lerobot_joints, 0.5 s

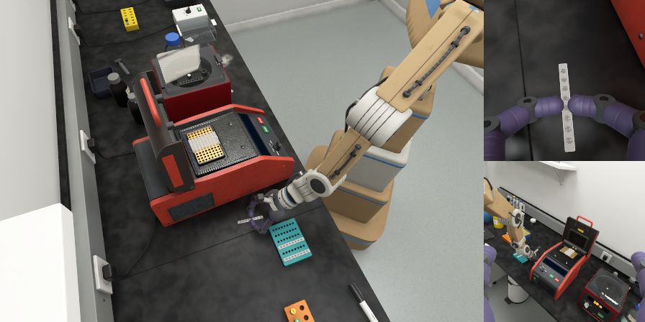R joints 127 74 -92 144 -16 17 -160, 261 -87 685, 19 96 -19, 97 -15 20, 126, tips 0 -74 146, 0 74 147. L joints 32 48 -123 44 18 -24 -127, 325 628 2, 55 39 -74, 58 -81 0, 3, tips 0 11 130, 0 -8 131. Torso joints 753. Camera 202 936 878, 23 -48 -85, -91 -42 -1
{"right_j1.pos": 127.1, "right_j2.pos": 74.4, "right_j3.pos": -91.7, "right_j4.pos": 144.1, "right_j5.pos": -15.7, "right_j6.pos": 17.3, "right_j7.pos": -160.2, "right_grip.pos": 100, "right_thumb_x.pos": 0.0, "right_thumb_y.pos": -74.4, "right_thumb_z.pos": 146.1, "right_index_x.pos": 0.0, "right_index_y.pos": 73.6, "right_index_z.pos": 146.7, "left_j1.pos": 32.3, "left_j2.pos": 47.9, "left_j3.pos": -123.1, "left_j4.pos": 44.2, "left_j5.pos": 18.2, "left_j6.pos": -24.0, "left_j7.pos": -127.0, "left_grip.pos": 2, "left_thumb_x.pos": 0.0, "left_thumb_y.pos": 11.1, "left_thumb_z.pos": 130.0, "left_index_x.pos": 0.0, "left_index_y.pos": -8.1, "left_index_z.pos": 130.8, "t1.pos": 752.8}

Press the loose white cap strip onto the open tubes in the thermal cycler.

{"right_j1.pos": 127.1, "right_j2.pos": 74.4, "right_j3.pos": -91.7, "right_j4.pos": 144.1, "right_j5.pos": -15.7, "right_j6.pos": 17.3, "right_j7.pos": -160.2, "right_grip.pos": 100, "right_thumb_x.pos": 0.0, "right_thumb_y.pos": -74.4, "right_thumb_z.pos": 146.1, "right_index_x.pos": 0.0, "right_index_y.pos": 73.6, "right_index_z.pos": 146.8, "left_j1.pos": 34.5, "left_j2.pos": 50.8, "left_j3.pos": -123.7, "left_j4.pos": 49.8, "left_j5.pos": 18.5, "left_j6.pos": -25.9, "left_j7.pos": -129.0, "left_grip.pos": 0, "left_thumb_x.pos": 0.0, "left_thumb_y.pos": 7.2, "left_thumb_z.pos": 128.2, "left_index_x.pos": 0.0, "left_index_y.pos": -2.1, "left_index_z.pos": 127.7, "t1.pos": 752.8}
